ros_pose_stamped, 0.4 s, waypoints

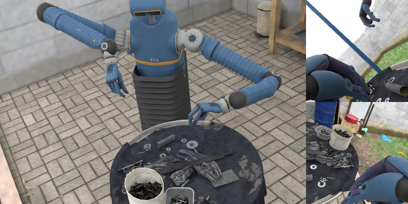R 679 9 239, 3 34 -94, 100 -3 2, 7, tips 17 26 144, 15 61 142, 6 34 81, -9 31 70. L 730 350 111, 30 -60 -74, -28 69 -67, 0, tips 14 -32 144, 24 -47 142, 6 -46 142, -9 -35 60. Camera 2028 624 1191, -77 -27 -57, -25 96 -13
right_pose: {position: {x: 0.6792, y: 0.0088, z: 0.2386}, orientation: {x: -0.706, y: -0.688, z: -0.130, w: 0.112}}
right_gripper: {position: 0.0068}
right_thumb: {thumb_x: 0.0166, thumb_y: 0.0256, thumb_z: 0.1444}
right_index: {index_x: 0.0152, index_y: 0.0606, index_z: 0.1424}
right_middle: {middle_x: 0.0061, middle_y: 0.0342, middle_z: 0.0809}
right_ring: {ring_x: -0.0085, ring_y: 0.0315, ring_z: 0.0703}
left_pose: {position: {x: 0.7302, y: 0.3498, z: 0.1108}, orientation: {x: -0.191, y: 0.914, z: -0.345, w: 0.094}}
left_gripper: {position: 0.0000}
left_thumb: {thumb_x: 0.0143, thumb_y: -0.0325, thumb_z: 0.1440}
left_index: {index_x: 0.0237, index_y: -0.0468, index_z: 0.1423}
left_middle: {middle_x: 0.0061, middle_y: -0.0461, middle_z: 0.1419}
left_ring: {ring_x: -0.0086, ring_y: -0.0346, ring_z: 0.0600}

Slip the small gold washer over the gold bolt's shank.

right_pose: {position: {x: 0.6792, y: 0.0088, z: 0.2379}, orientation: {x: -0.706, y: -0.688, z: -0.128, w: 0.112}}
right_gripper: {position: 0.0027}
right_thumb: {thumb_x: 0.0156, thumb_y: 0.0226, thumb_z: 0.1424}
right_index: {index_x: 0.0151, index_y: 0.0600, index_z: 0.1423}
right_middle: {middle_x: 0.0062, middle_y: 0.0342, middle_z: 0.0813}
right_ring: {ring_x: -0.0085, ring_y: 0.0314, ring_z: 0.0704}
left_pose: {position: {x: 0.7197, y: 0.4050, z: 0.0638}, orientation: {x: -0.152, y: 0.960, z: -0.230, w: 0.044}}
left_thumb: {thumb_x: 0.0148, thumb_y: -0.0383, thumb_z: 0.1439}
left_index: {index_x: 0.0230, index_y: -0.0444, index_z: 0.1410}
left_middle: {middle_x: 0.0060, middle_y: -0.0437, middle_z: 0.1406}
left_ring: {ring_x: -0.0086, ring_y: -0.0346, ring_z: 0.0599}
